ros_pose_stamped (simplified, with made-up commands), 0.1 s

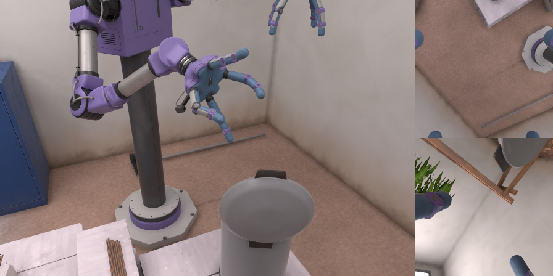R 737 -468 1144, 91 -30 -29, 36 91 18, 119, tips 0 -69 179, 143 0 160, 0 70 179, -143 0 160. L 737 12 1256, 0 0 -100, -43 -90 0, 195, tips 0 110 179, 110 0 179, 0 -110 179, -110 0 179. Camera 990 -1101 1447, -41 76 -51, 88 47 -1
right_pose: {position: {x: 0.7374, y: -0.4681, z: 1.1441}, orientation: {x: 0.203, y: 0.775, z: -0.038, w: 0.597}}
right_gripper: {position: 0.1193}
right_thumb: {thumb_x: 0.0000, thumb_y: -0.0693, thumb_z: 0.1786}
right_index: {index_x: 0.1432, index_y: 0.0000, index_z: 0.1601}
right_middle: {middle_x: 0.0000, middle_y: 0.0696, middle_z: 0.1790}
right_ring: {ring_x: -0.1433, ring_y: 0.0000, ring_z: 0.1600}
left_pose: {position: {x: 0.7374, y: 0.0123, z: 1.2559}, orientation: {x: -0.975, y: 0.221, z: 0.000, w: 0.000}}
left_gripper: {position: 0.1954}
left_thumb: {thumb_x: 0.0000, thumb_y: 0.1098, thumb_z: 0.1788}
left_index: {index_x: 0.1099, index_y: 0.0000, index_z: 0.1788}
left_middle: {middle_x: 0.0000, middle_y: -0.1099, middle_z: 0.1788}
left_ring: {ring_x: -0.1099, ring_y: 0.0000, ring_z: 0.1788}

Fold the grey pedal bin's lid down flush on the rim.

right_pose: {position: {x: 0.7318, y: -0.4639, z: 1.1344}, orientation: {x: 0.132, y: 0.845, z: -0.097, w: 0.509}}
right_gripper: {position: 0.1191}
right_index: {index_x: 0.1465, index_y: 0.0000, index_z: 0.1569}
right_middle: {middle_x: 0.0000, middle_y: 0.0694, middle_z: 0.1792}
right_ring: {ring_x: -0.1472, ring_y: 0.0000, ring_z: 0.1561}
left_pose: {position: {x: 0.7375, y: 0.0122, z: 1.2558}, orientation: {x: -0.975, y: 0.220, z: 0.000, w: 0.000}}
